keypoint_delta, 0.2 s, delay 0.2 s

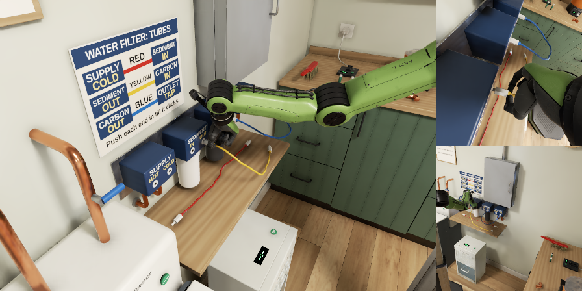R -15 530 749, -35 93 -9, 60 30 75, 0, tips 16 36 106, 21 54 108, 7 45 63, -10 43 56. Base. Camera 701, 0 57 82, 100 1 0

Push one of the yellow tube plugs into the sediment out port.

R492496506494497498494498498t504522486i503480485m500500500r500500499 B500500500
